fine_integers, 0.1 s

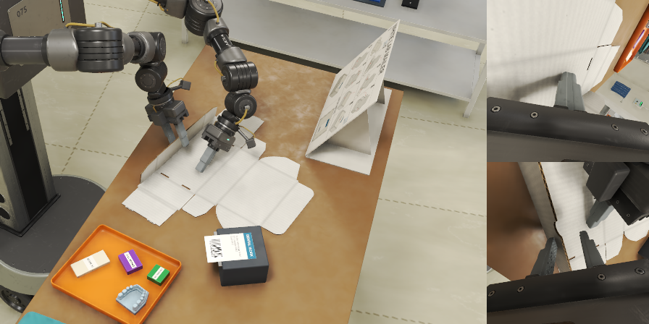R 514 35 886, 42 -5 -91, 90 -12 42, 37. L 595 19 835, -19 -72 -67, -9 -66 74, 0. Base. Camera 1129 -1028 2067, -25 65 -71, 90 43 7
51448,3490,88628,20974,18401,4079,3738,59522,1883,83545,22987,-2085,-1745,0,0,0,0

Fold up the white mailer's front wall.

53880,3061,87905,20954,18353,4149,3554,59320,1718,82285,23148,-2036,-1899,38,-2,0,3
